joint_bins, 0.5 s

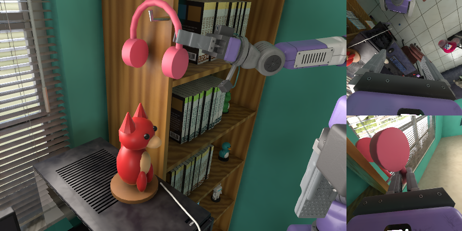R joints -30 -20 -29 117 -35 -19 14, 482 -286 1492, 97 14 20, -17 98 14, 17. L joints -33 13 -12 60 -17 114 15, 376 173 1412, 0 0 -100, 0 100 0, 94. Torso joints 301. Camera 537 298 1600, -8 -88 -46, -100 5 7

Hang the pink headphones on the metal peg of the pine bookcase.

129 128 120 139 125 114 127 127 128 128 128 128 128 128 128 255 128
